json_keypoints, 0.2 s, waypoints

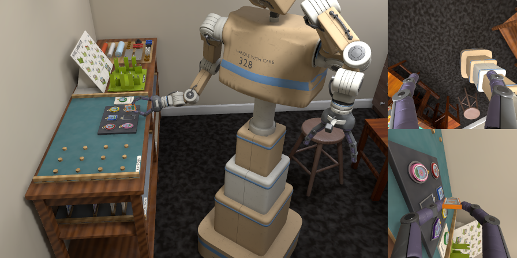R 211 -641 98, 63 -76 -15, -5 -24 97, 31, tips 0 -25 146, 0 23 146. L 358 387 385, 0 0 -100, 0 -100 0, 126, tips 0 75 146, 0 -74 147. Base. Camera 1285 558 1070, -65 -49 -58, -59 80 -1
{"right": {"points": [135.3, -550.0, 116.9, 212.4, -635.1, 73.7, 209.8, -647.3, 123.2], "thumb": [0.0, -24.7, 145.9], "index": [0.0, 22.9, 146.3]}, "left": {"points": [358.7, 387.0, 505.1, 358.4, 314.2, 385.0, 358.5, 460.3, 385.2], "thumb": [0.0, 74.5, 146.0], "index": [0.0, -74.1, 146.5]}, "base": [0.0, 0.0, 0.000]}

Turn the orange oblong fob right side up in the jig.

{"right": {"points": [134.1, -559.8, 111.8, 216.3, -642.8, 78.9, 203.5, -659.2, 108.3], "thumb": [0.0, -15.3, 142.8], "index": [0.0, 9.9, 142.3]}, "base": [0.0, 0.1, 0.000]}
